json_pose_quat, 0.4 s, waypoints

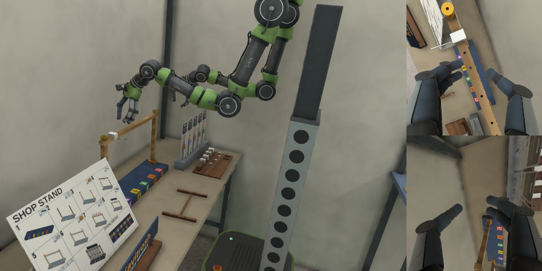R 579 -145 330, 31 -12 -94, -95 3 -31, 43, tips 0 -30 145, 12 30 146, -12 29 147. L 596 372 366, 11 37 -92, 92 -40 -5, 43, tips 0 30 145, 12 -30 147, -12 -29 147. Base. Camera -125 1424 794, 30 -88 -36, -93 -36 10
{"right": {"position": [0.579, -0.145, 0.330], "rotation": [0.072, -0.680, 0.714, -0.152], "gripper": 0.043, "thumb": [0.000, -0.030, 0.145], "index": [0.012, 0.030, 0.146], "middle": [-0.012, 0.029, 0.147]}, "left": {"position": [0.596, 0.372, 0.366], "rotation": [0.127, -0.823, -0.533, -0.151], "gripper": 0.043, "thumb": [0.000, 0.030, 0.145], "index": [0.012, -0.030, 0.147], "middle": [-0.012, -0.029, 0.147]}, "base": [0.000, 0.000, 0.000]}

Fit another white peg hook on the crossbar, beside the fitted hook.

{"left": {"position": [0.601, 0.301, 0.377], "rotation": [0.211, -0.875, -0.340, -0.273], "thumb": [0.000, 0.031, 0.145]}}
